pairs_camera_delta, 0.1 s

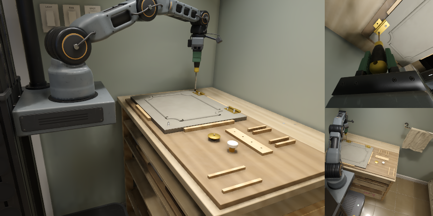R 171 -243 1164, -2 94 33, -20 32 -93, 33. Base. Camera 362, 1 -94 -33

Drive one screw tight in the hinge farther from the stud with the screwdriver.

position x=+2 y=+2 z=+2 rotation rx=-0.6 ry=+27.0 rz=+9.5 grip=-32
